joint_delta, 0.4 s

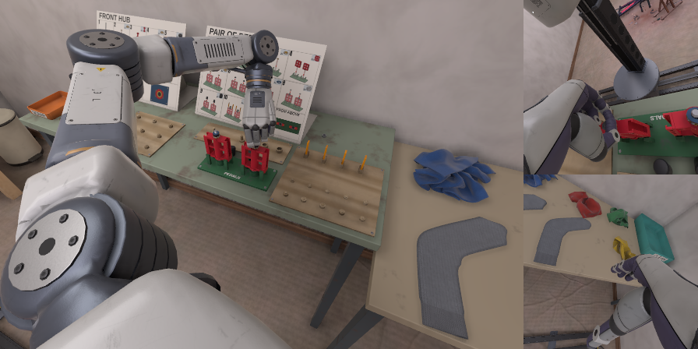R joints 61 101 -40 120 -89 71 -156, 424 -439 255, 0 0 -100, 100 0 0, 96, tips 15 -12 123, 21 106 124, 4 106 125, -13 107 122, -28 104 102. L joints 107 69 -116 78 128 -104 -126, 436 457 113, 0 0 -100, 69 73 0, 0, tips 19 -43 106, 19 -51 107, 7 -43 67, -10 -41 59, -21 -40 54. Torso joints 677. Base. Head 47 46. Camera 103 61 534, 47 51 -72, 74 -68 0

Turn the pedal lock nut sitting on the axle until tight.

R499497500496499500498500t500500500 L492481504496483480453500t505471473i507527474m500499496r500499497l500499498 B500500500
